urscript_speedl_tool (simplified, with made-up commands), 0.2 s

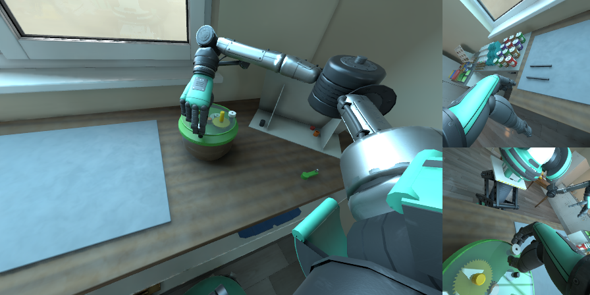R -23 295 384, 1 100 -3, -20 -3 -98, 27, tips 15 26 124, 24 68 125, 7 68 126, -10 40 66, -22 39 60. L -524 237 -79, 0 100 0, 90 0 -43, 96, tips 15 12 123, 21 -106 124, 4 -106 125, -13 -107 122, -28 -104 102. Base. Head -35 35. Camera 449, 8 70 71, 99 -12 0

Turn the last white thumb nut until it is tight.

right: speedl(in_tool([-0.002, 0.003, -0.014, 0.00, 0.00, 0.00]), a=5)
right: rq_move(204)
right: set_thumb([0.000, 0.000, 0.000])
right: set_index([0.000, 0.000, 0.000])
right: set_middle([0.000, 0.005, -0.003])
right: set_ring([0.000, 0.000, 0.000])
right: set_little([0.000, 0.000, 0.000])
left: speedl(in_tool([0.000, 0.000, 0.000, 0.00, 0.00, 0.00]), a=5)
left: rq_move(0)
left: set_thumb([0.000, 0.000, 0.000])
left: set_index([0.000, 0.000, 0.000])
left: set_middle([0.000, 0.000, 0.000])
left: set_ring([0.000, 0.000, 0.000])
left: set_little([0.000, 0.000, 0.000])
set_base([0.000, 0.000, 0.00])
set_head([0.00, 0.00])
